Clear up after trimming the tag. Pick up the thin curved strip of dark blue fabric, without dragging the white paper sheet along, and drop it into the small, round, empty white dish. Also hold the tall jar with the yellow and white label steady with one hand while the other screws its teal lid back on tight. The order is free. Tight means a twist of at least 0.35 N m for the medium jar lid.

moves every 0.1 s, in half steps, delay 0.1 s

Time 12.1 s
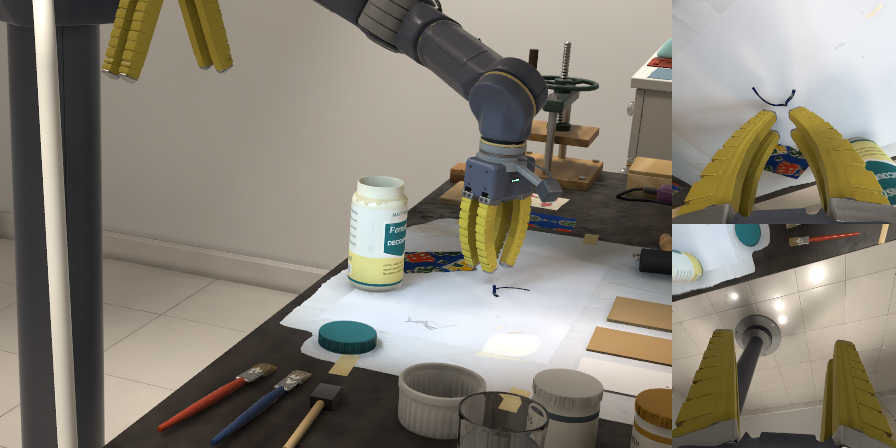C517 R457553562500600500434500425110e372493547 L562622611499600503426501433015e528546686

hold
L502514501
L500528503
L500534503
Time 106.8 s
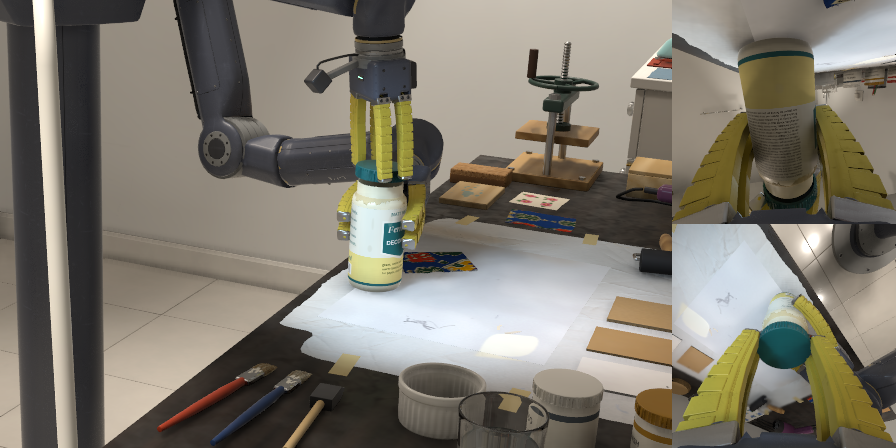C517 R522590608509600503462500592061e435515585 L521610605474526407596500473070e464607705

hold
R502502504494500501500
R504502508487500503500
R504506508
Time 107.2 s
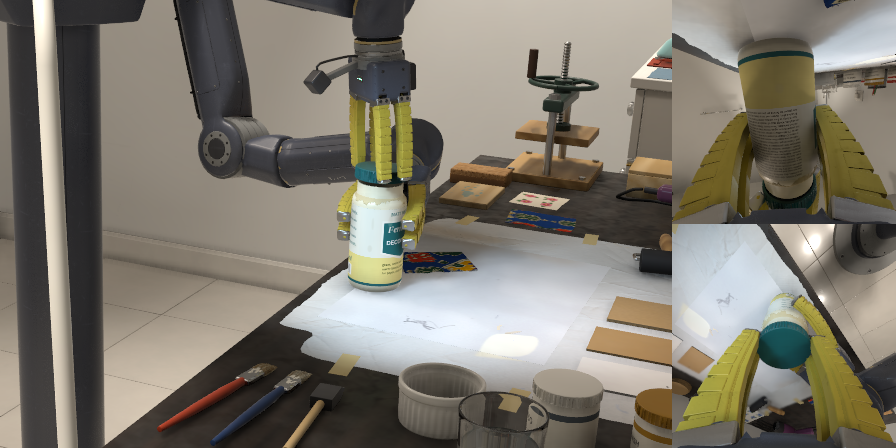C517 R522590609508600501462502592061e435514585 L521610605474526407596500473070e464607705

R502508501
R498508496 L500500500
R498504496
R498502496
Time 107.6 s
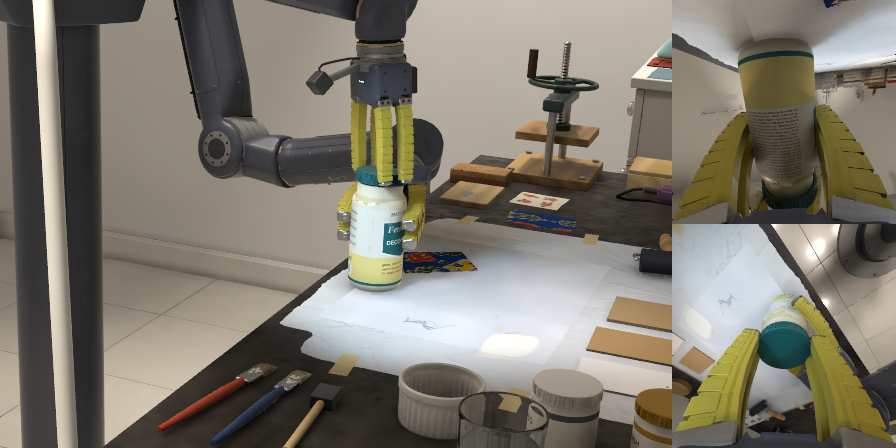C517 R522591609508600498462505592061e437514587 L521610605474526407596500473070e464607705

R498502496
R500502497503500500500
R500502497506500499500
R500502500507500498500
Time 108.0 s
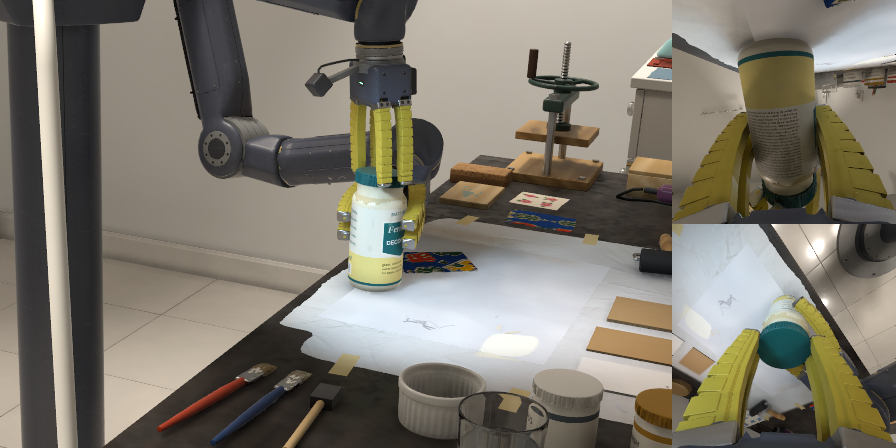C517 R522592609508600499462504592061e436515586 L521610605474526407596500473070e464607705

R500502500507500498500
hold
R500500500503500500500
hold
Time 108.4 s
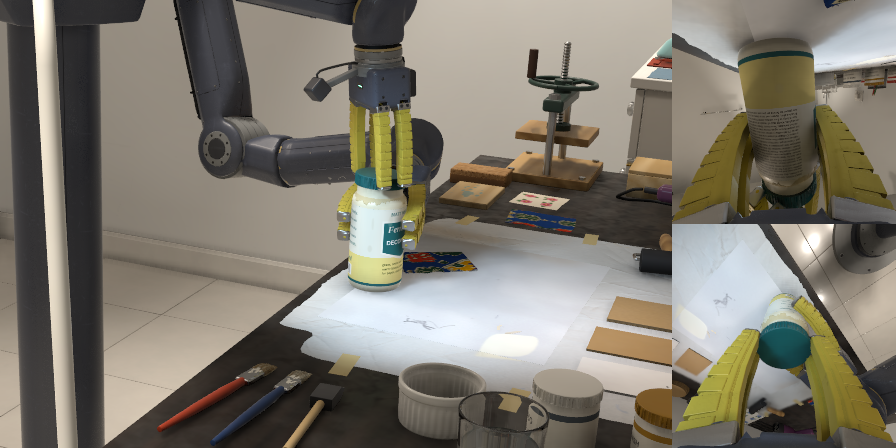C517 R522592608509600503462500593061e435516585 L521610605474526407596500473070e464607705

hold
R500506500e500496500
R501510498500508500500
R501508498500546500500
R501502498500588500500
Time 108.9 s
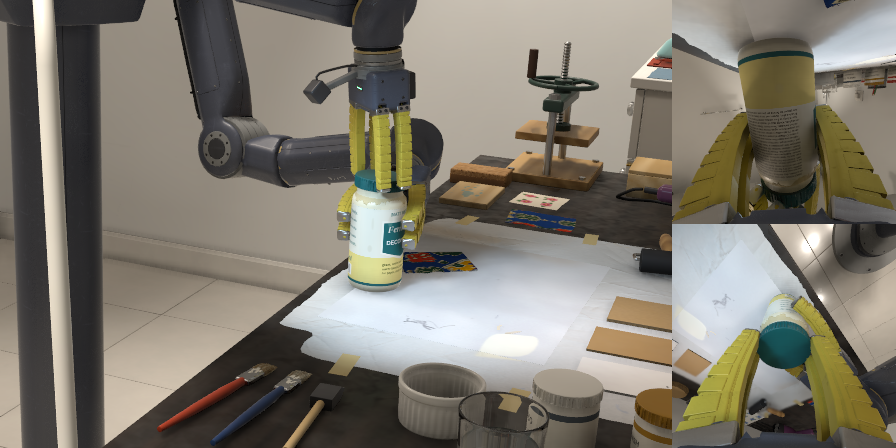C517 R522593609509600503464500593061e435516585 L521610605474526407596500473070e464607705

R500502497498612499500e512464510
R500502497500618500500e519460518
R500502497500620500500e522462524
R500502497499622502500e526466532
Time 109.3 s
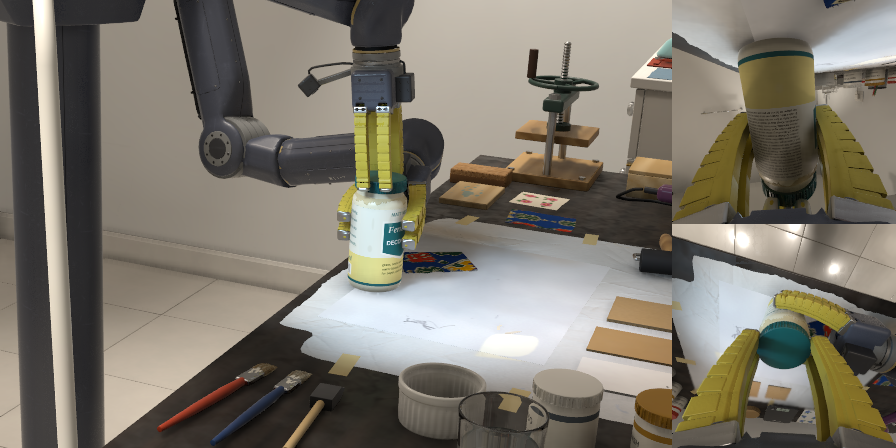C517 R522593609509600497533500595061e437510587 L521610605473526407596501473070e464606705

R500502497499624502500e527468536
R500502497500624500500e528472539
R500502497500624500500e528478539
R500502497502624501500e526482540
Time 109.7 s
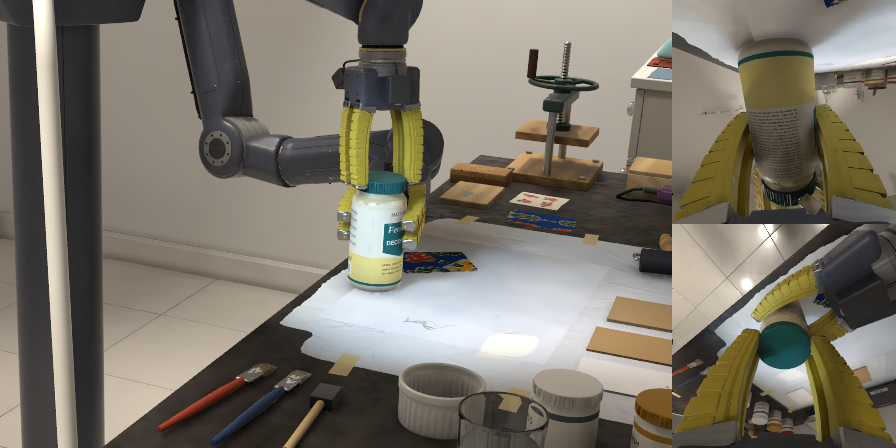C517 R522593608504600491593500536061e442503593 L521610605473526407596500473070e464606705

R500502497502624501500e523486538
R500502497500622500500e520492535
R500502497499620502500e517498530
R500502497500616500500e510510516
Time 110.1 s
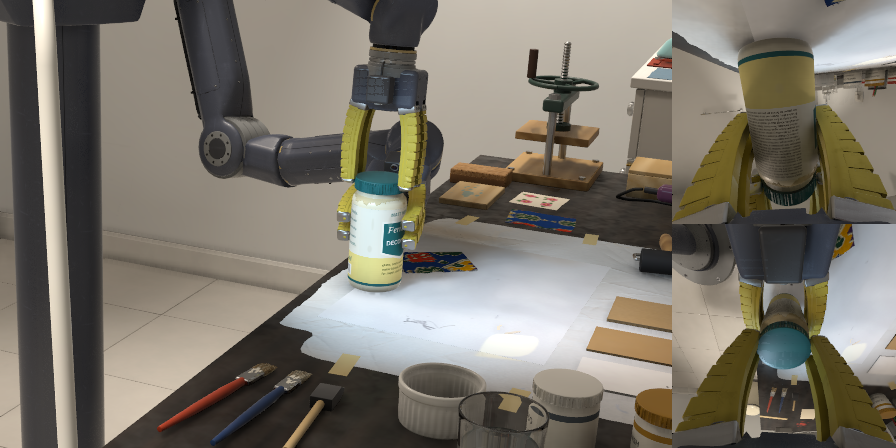C517 R522593608496600492588500452061e446500601 L521610605473527407596500473070e464606705

R500502497500614500500e502516504
R498502499500612500500e500516497
R498502499500612500500e496516492
R498502499500612500500
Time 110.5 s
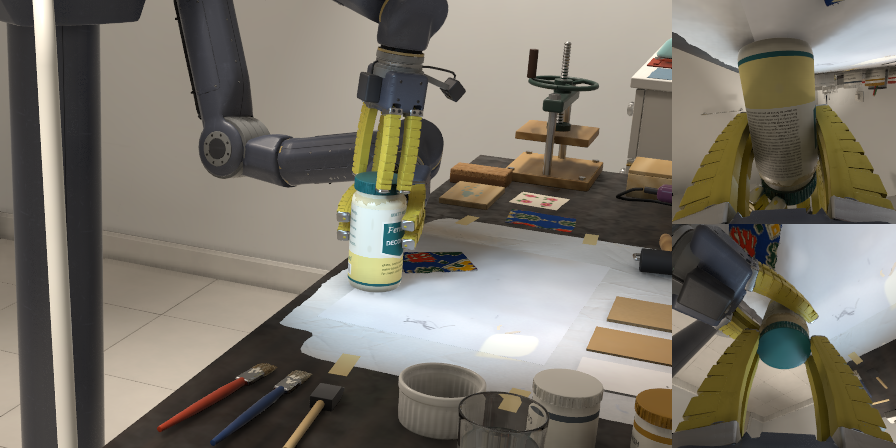C517 R522593608491600498526500404061e448502603 L521610605473527407596500472070e464606705

R500502497501612498500
R498502499500610500500e492496485
R498502499500610500500
R500502500500608500500
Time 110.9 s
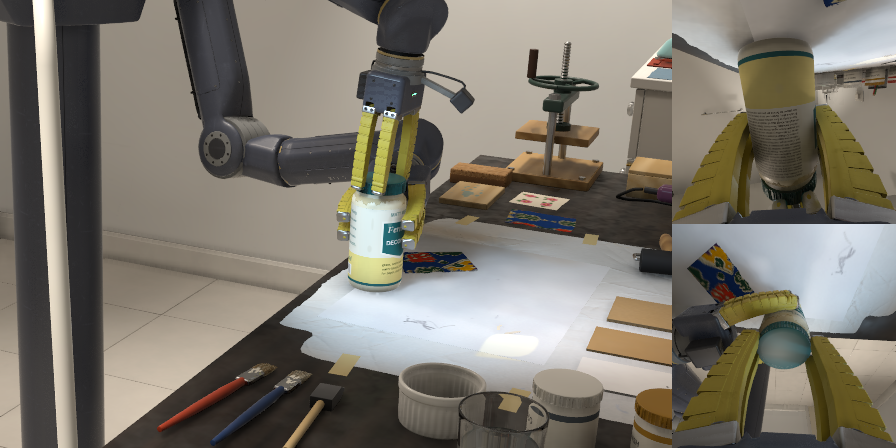C517 R522594608492600505450500413061e447502601 L521610605474526407596500472070e464606705

R500502500500608500500
R500502500500608500500
R498500499498606499500
R498500499498590499515
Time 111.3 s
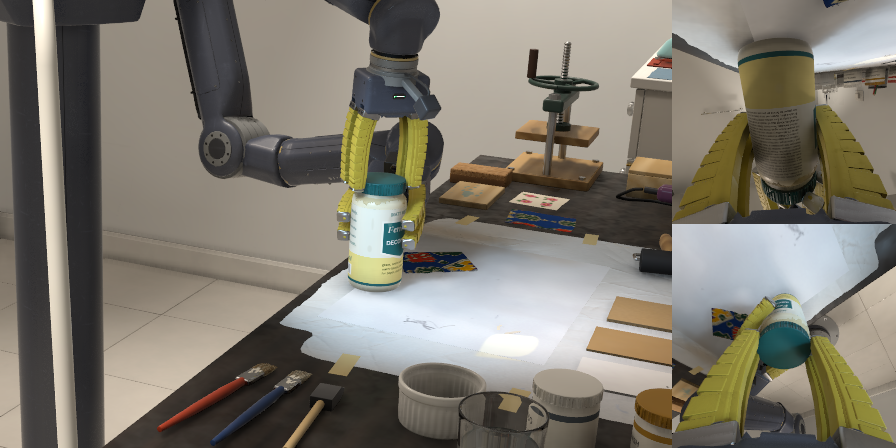C517 R522594608497600509404500472061e445498599 L521610605473526407596500472070e464606705

R500502500500552500500
R501500498500518500500
hold
hold
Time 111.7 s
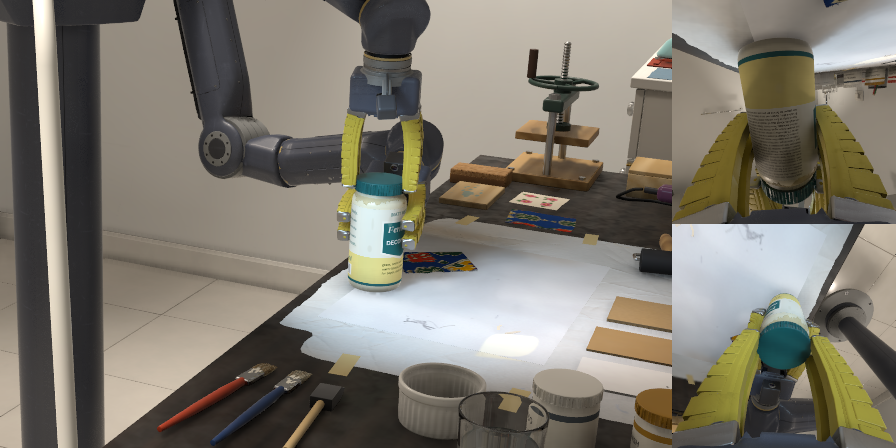C517 R522594608501600510401500514061e445495598 L521610605473526407596500472070e464606705

hold
hold
hold
hold
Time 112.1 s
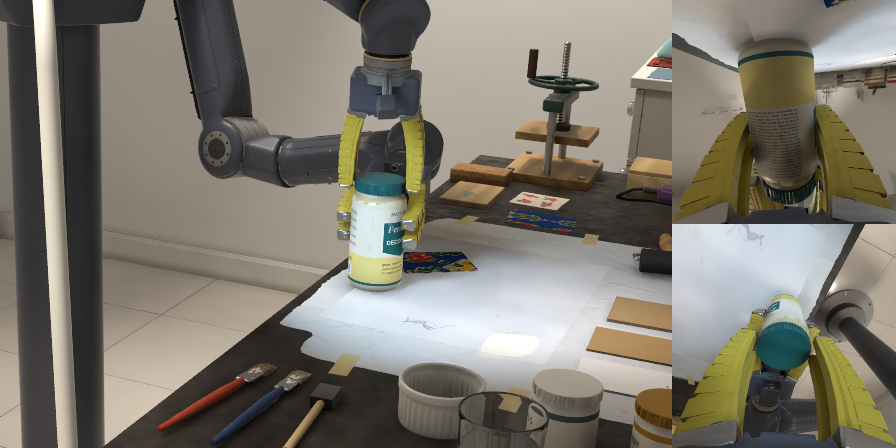C517 R522594608501600509401500513075e445495599 L521610605474526407596500473070e464607705

hold
R499500502500484500500e495516491
R499502502498444499500e486550476
R500504500496408499500e483582470
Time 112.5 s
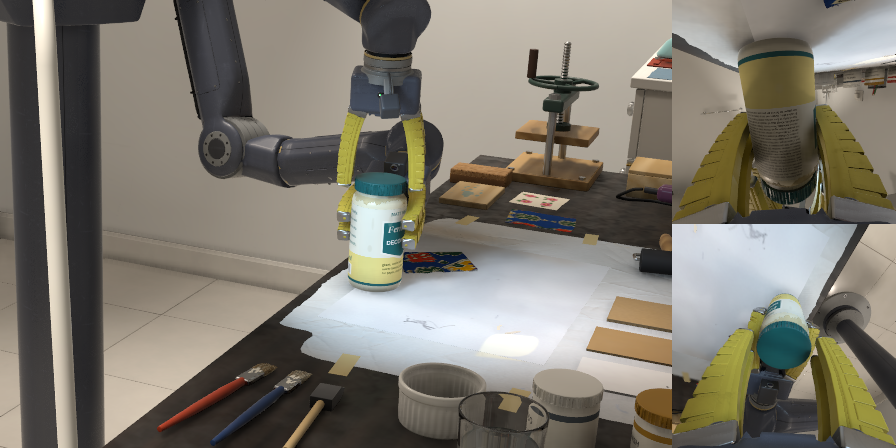C517 R522594609501600509400500505075e445495598 L521610605474526407596500473070e464607705

R501502498496392499500e489576483
R500502497496388499500
R500500497497388497500
R500502500495390496500
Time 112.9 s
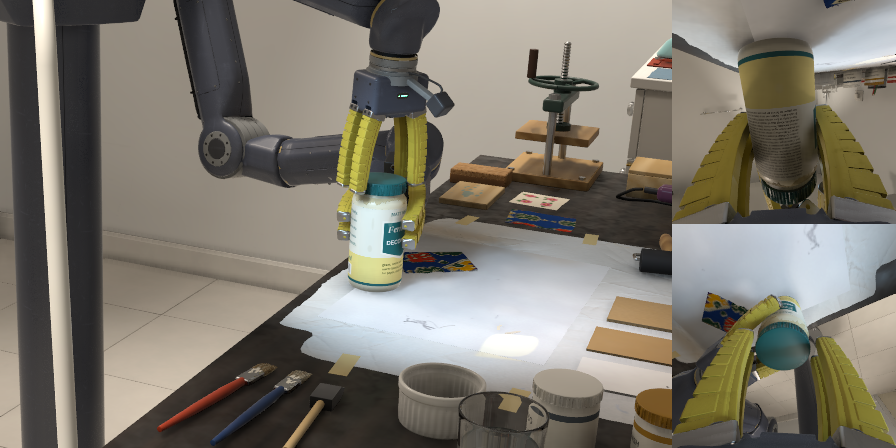C517 R522594608496600505424500435075e442509594 L521610605474526407596500473070e464607705

R500502500497390495500
R500502500498390496500
R500502500500390497500e494516492
R500500503501388496500e492514491
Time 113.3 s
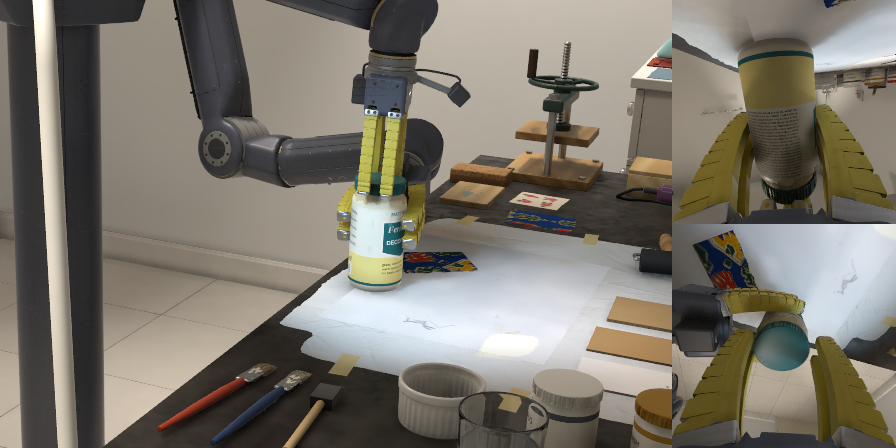C517 R522594608497600501493501400075e441514593 L521610605474526407596500473070e464607705

R500500503501388496500
R501502498501390496500
R501502498500390497500
R500502500501390498500
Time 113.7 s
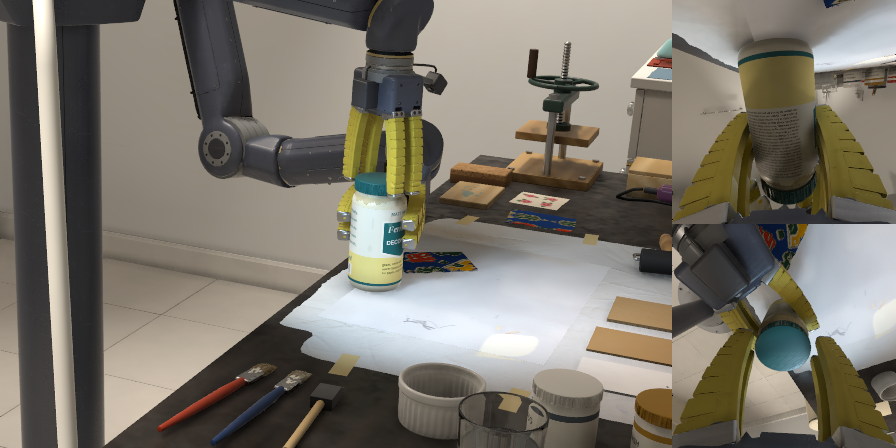C517 R522594608500600500566500425075e439518591 L521610605474526407596500473070e464607705

R502500501500388500500
R499500502500404500471e499514502
R500500500500446500500
R500500500
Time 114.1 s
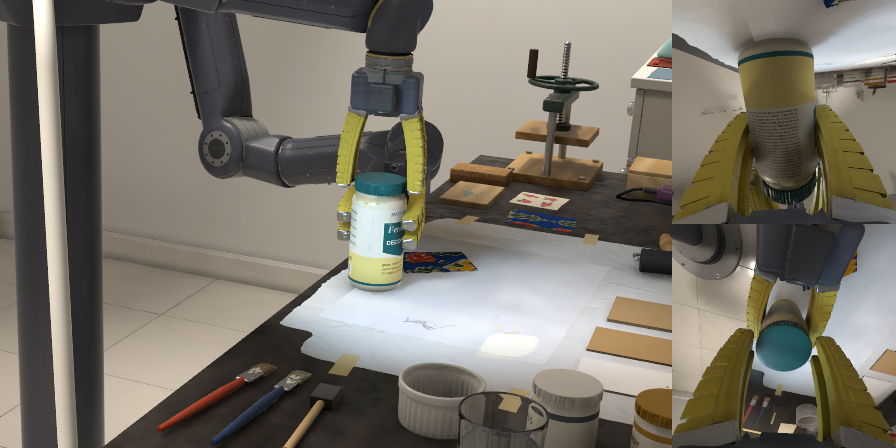C517 R522594608500600500599500486075e438523591 L521610605474526407596500473070e464607705

hold
hold
hold
hold
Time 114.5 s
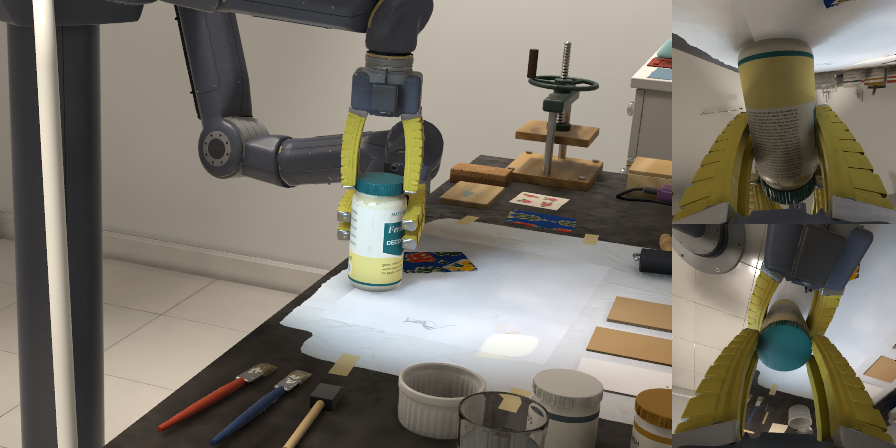C517 R522594608499600500599501488062e439523591 L521610605474526407596500473070e464607705

hold
R500500500498516499500
R500500500498556499500
R500502500500590500500
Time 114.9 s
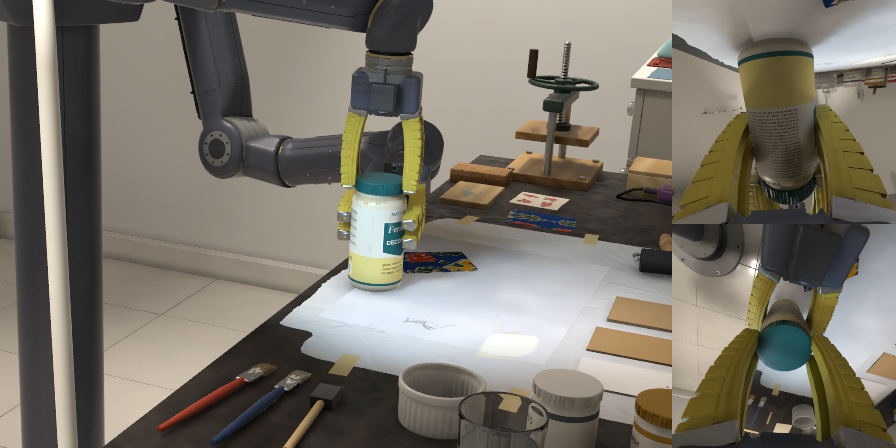C517 R522594608500600500598500480062e438523591 L521610605473526407596500473070e464607705

R501500498500606500500
R501500498498608499500e504474498
R500500500498610499500e506472499
R501500498498610499500e504474501
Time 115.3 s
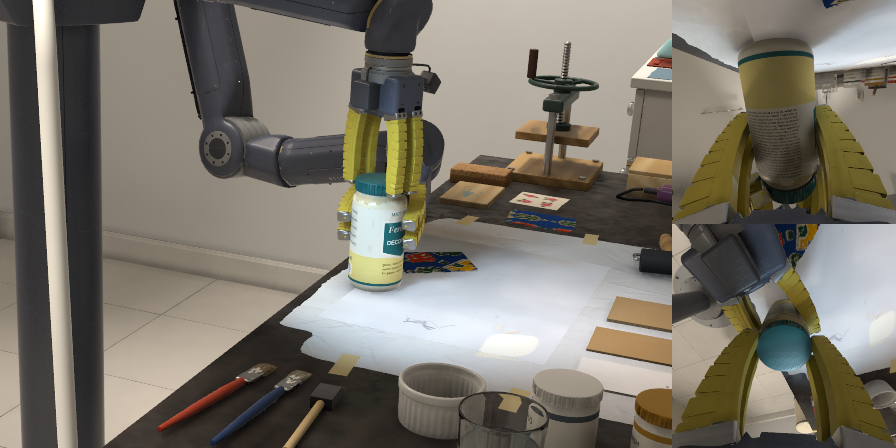C517 R522595608500600501559501419062e439519591 L521610605473526407596500473070e464606705

R501500498500610500500e506476502
R501500498500610500500e506476505
R501500498499610502500e508474506
R501500498499610502500e508474506
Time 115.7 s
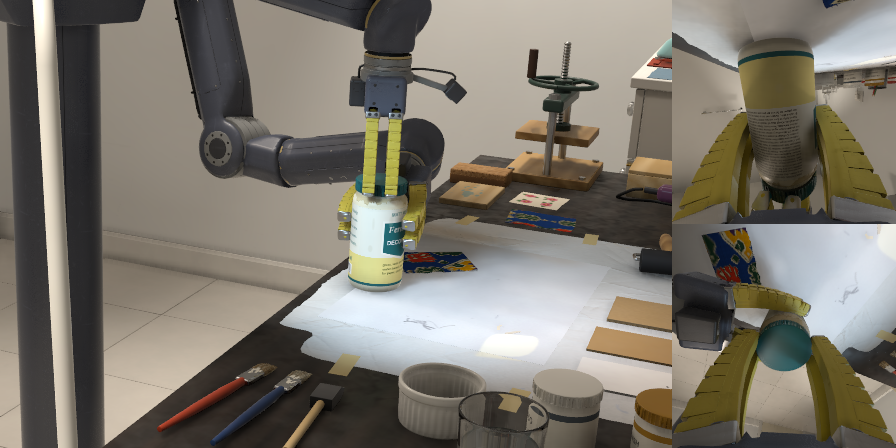C517 R522595609500600501485501401062e440514591 L521610605473526407596501472070e464606705

R501500496499610502500e508474506
R501500496498594499500e506478505
R501500496498554499500e505486504
hold
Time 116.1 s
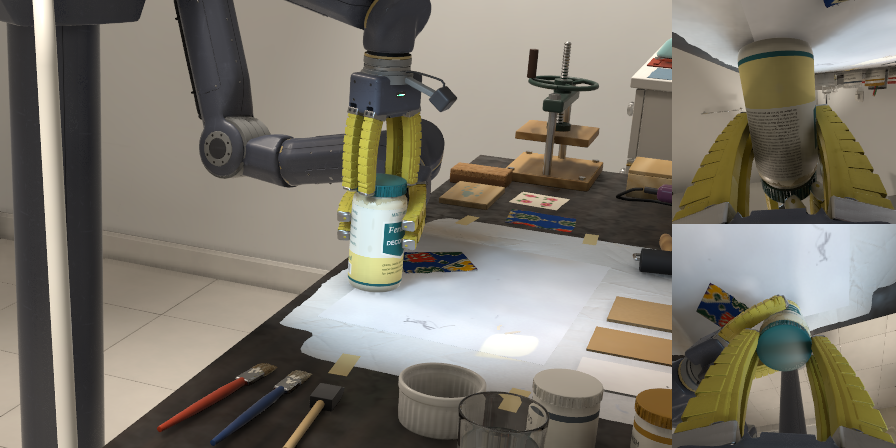C517 R522595609501600500426501433062e441509592 L521610605473526407596501472070e464606705

R501500496499504502500
hold
hold
R501500496500534500500
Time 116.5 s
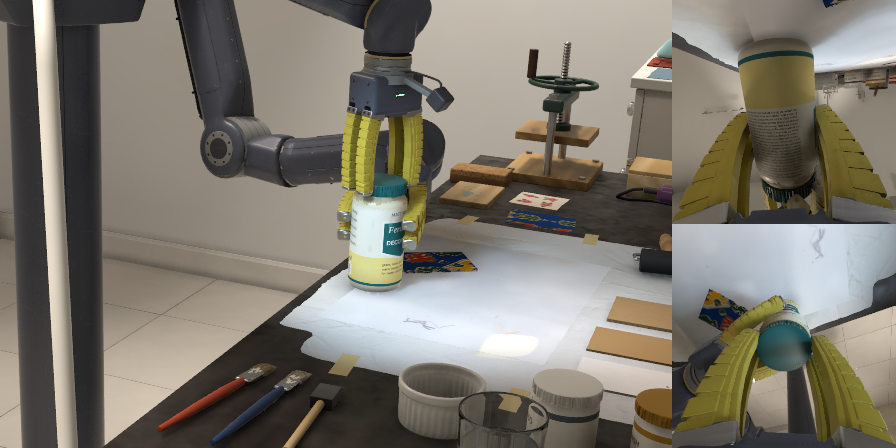C517 R522595609500600500424500435062e441508593 L521610605473526407596501472070e465606705

R501500496500564500500
R501500496499554502500
hold
hold
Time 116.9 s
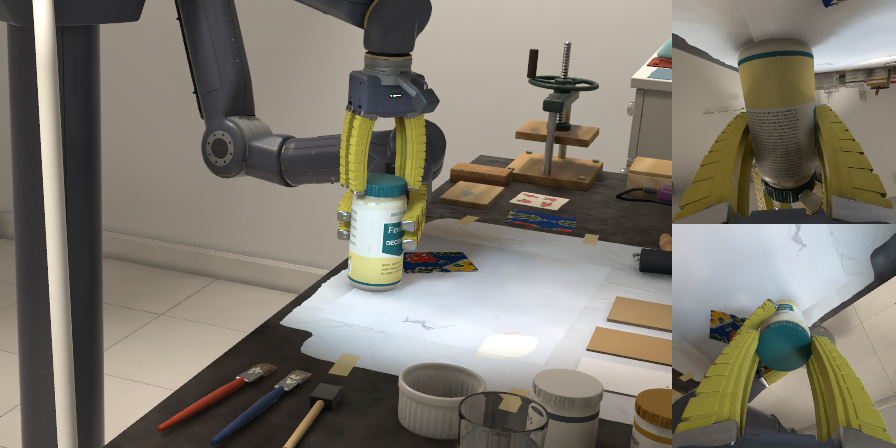C517 R522595609500600500409500460061e442507593 L521610605472526408596501471070e465606705

R499500494500504500500
hold
R500500497500504500522
R500500497
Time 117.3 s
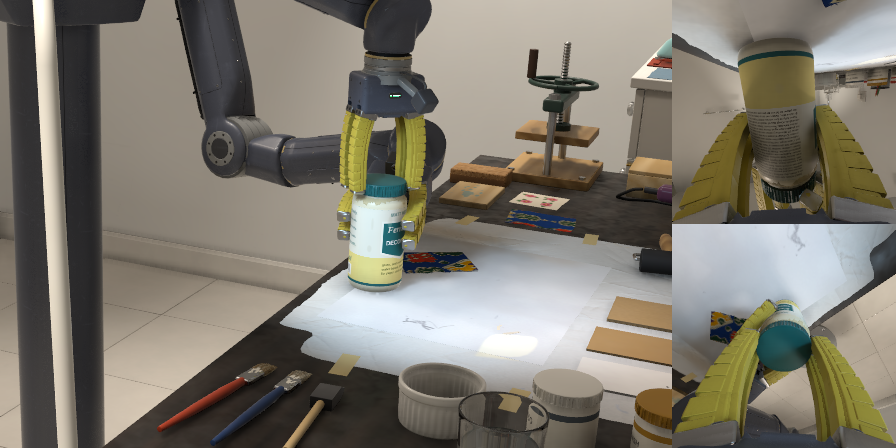C517 R522595609500600500408500460061e442507593 L521610605472526408596500471070e465606705

hold
R500500497
hold
hold
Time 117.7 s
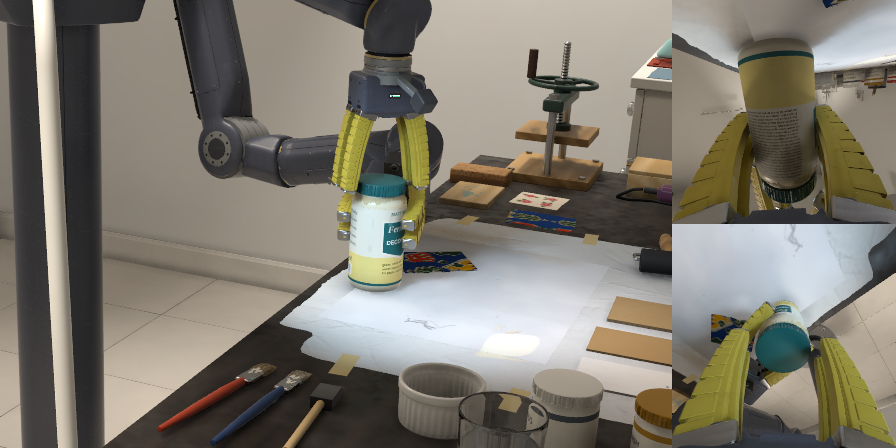C517 R522595608500600500408500461084e442507593 L521610605474526407596500473070e464607705

R500496500 L500500500500500500532
R500478500
R497454500
R490428502
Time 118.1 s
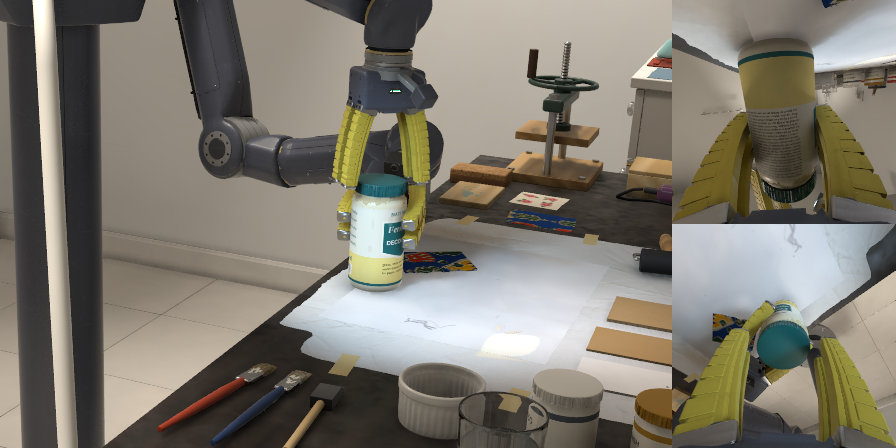C517 R522592608500600500408500462084e442506593 L521610605474526407596500473075e464607705

R482414506
R475410508e478422479
R471420507 L502498504
R474438507 L508492528
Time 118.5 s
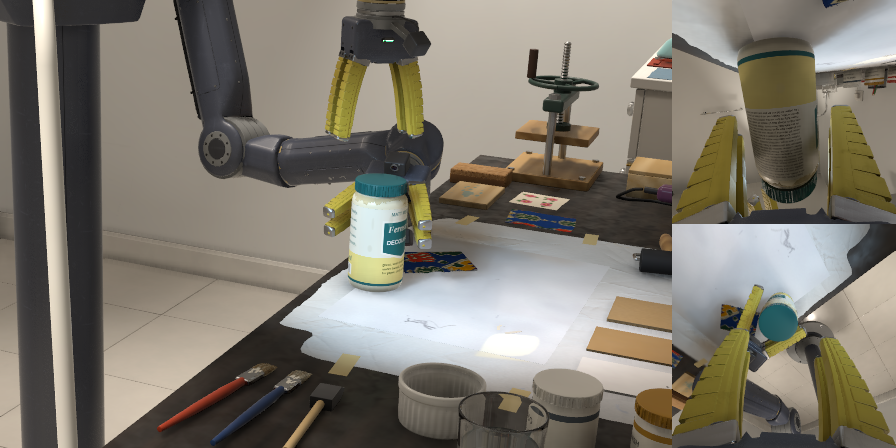C517 R518575609501600500408501462084e438493589 L521610605474526407596500473104e464607705

R481456505 L516484555
R491478505 L526476584e512510554
L530468601
L529460602
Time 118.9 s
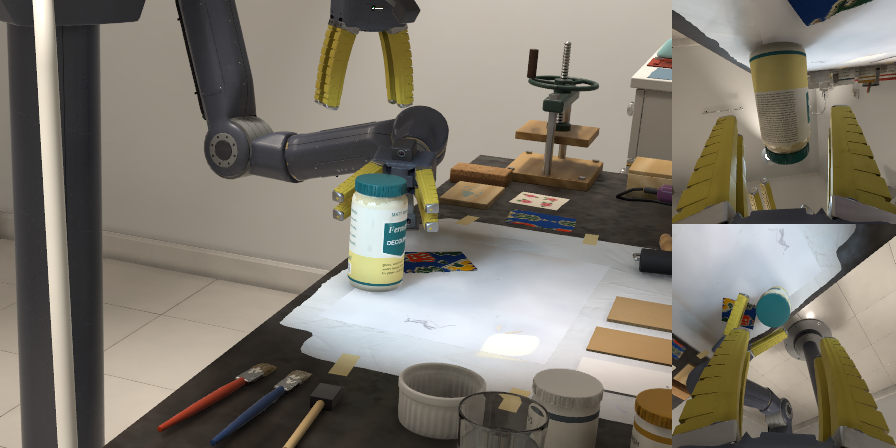C517 R515567610501600500408501461084e435484587 L525606618474526407596500473104e465608712

L527452596
L522456573
L516466550
L508482525
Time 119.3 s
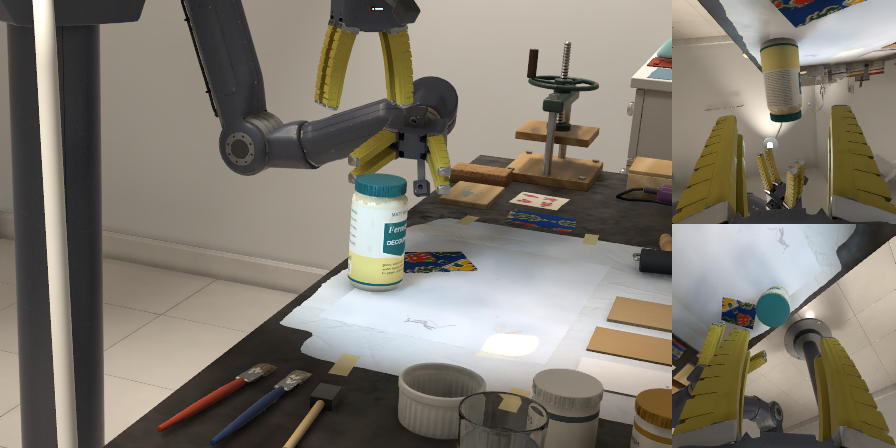C517 R515567610500600500408500462084e435484587 L530598636474526407596500473104e470609725

hold
hold
hold
hold
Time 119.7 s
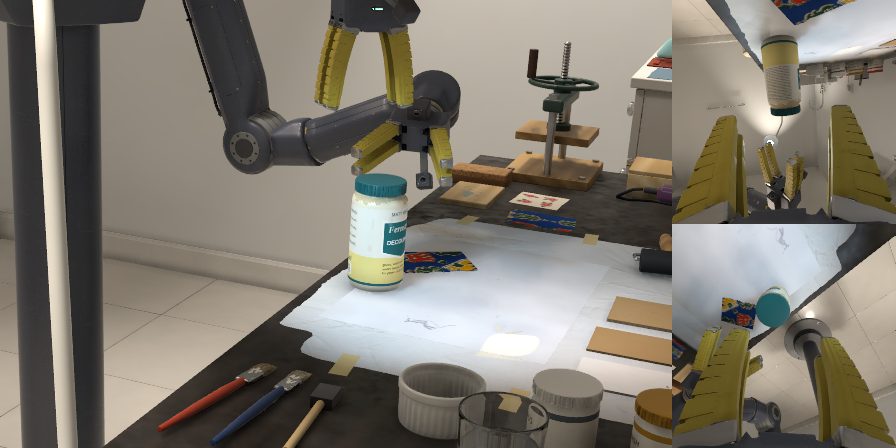C517 R515567610500600500408500462084e435484587 L530596638474526407596500473104e472608728

hold
hold
hold
hold
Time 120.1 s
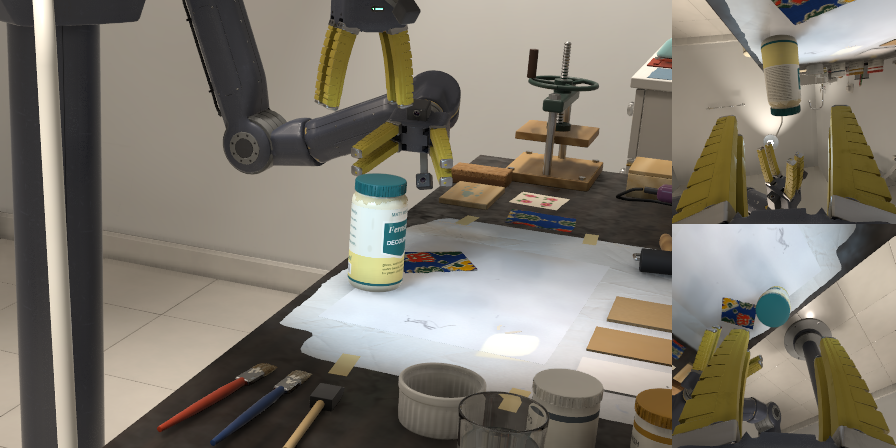C517 R515567610500600500408500462084e435484587 L530596638474526407596500473104e472608727

hold
hold
hold
hold
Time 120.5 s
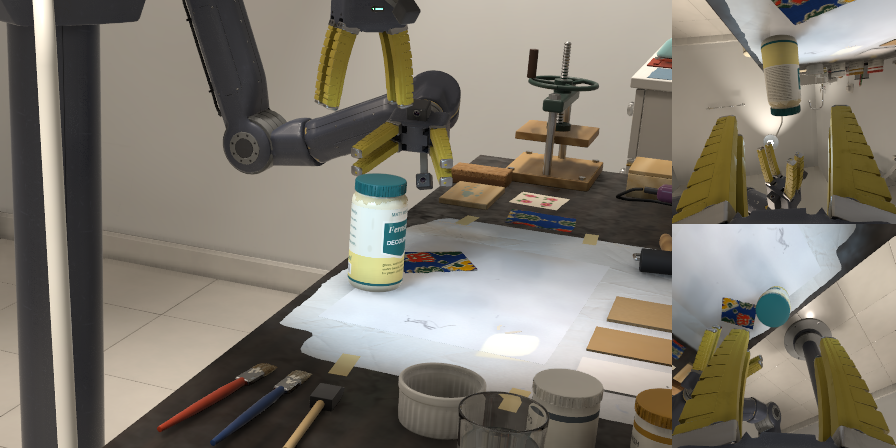C517 R515567610500600500408500462084e435484587 L530596638474526407596500473104e472608727

done
